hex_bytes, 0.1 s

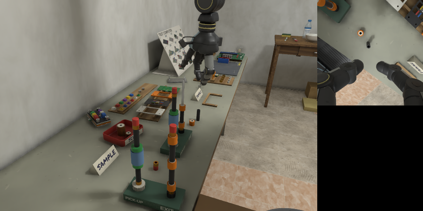R 166 304 884, -2 100 5, -26 -5 96, 23, tips 0 -24 175, 30 123 158, 0 22 178, -30 121 160. Camera 499, 0 43 90, 100 0 0

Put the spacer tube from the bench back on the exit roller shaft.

7FA7F191A800800800D92800800800800800800800800800800800800
